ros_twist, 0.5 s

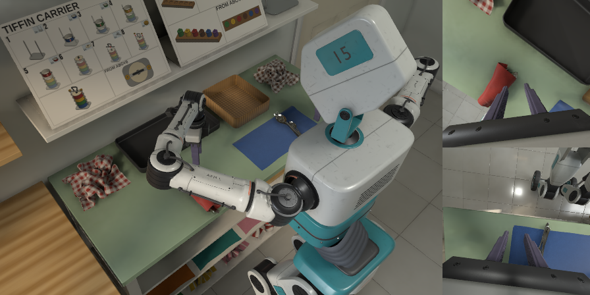R 374 -354 850, 0 0 -100, -2 100 0, 42. L 479 204 893, 0 0 -100, 72 -70 0, 44. Base. Camera -287 710 1942, 52 -42 -74, -62 -78 0

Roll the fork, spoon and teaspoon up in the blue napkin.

right_twist: {linear: {x: 0.032, y: 0.036, z: -0.001}, angular: {x: 0.00, y: 0.00, z: 0.10}}
right_gripper: {position: 0.042}
left_twist: {linear: {x: 0.004, y: -0.009, z: 0.000}, angular: {x: 0.00, y: 0.00, z: -0.02}}
left_gripper: {position: 0.044}
cmd_vel: {linear: {x: 0.000, y: 0.000}, angular: {z: -0.113}}
